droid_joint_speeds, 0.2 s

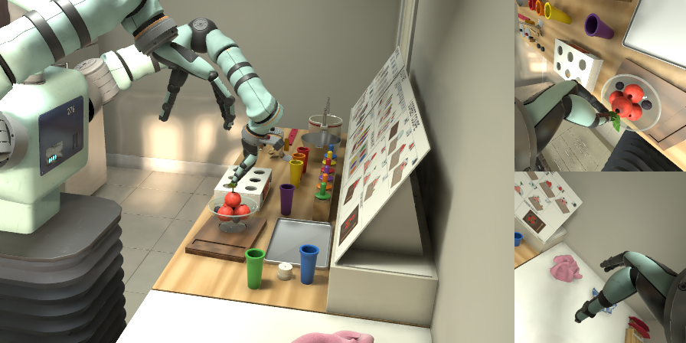R joints 112 85 -67 99 -120 107 -173, 480 -290 463, 0 0 -100, 100 0 0, 81, tips 13 -10 103, 18 89 104, 3 90 105. L joints 113 60 -124 96 151 -93 143, 423 248 145, -44 -46 -77, 3 -86 51, 0, tips 13 -31 105, 14 -41 105, 5 -37 59. Torso joints 284. Base. Camera 717 -1072 697, -17 92 -36, 98 19 3

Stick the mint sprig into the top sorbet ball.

[0.00, 0.00, 0.00, 0.00, 0.00, 0.00, 0.00, 0.00, 0.000, 0.000, 0.000, 0.000, 0.000, 0.000, 0.000, 0.000, 0.000, -0.04, -0.01, 0.00, 0.01, -0.04, 0.05, 0.00, 1.00, 0.000, 0.000, 0.000, 0.000, 0.000, 0.000, 0.000, 0.000, 0.000, 0.000, 0.000, 0.000, 0.00]
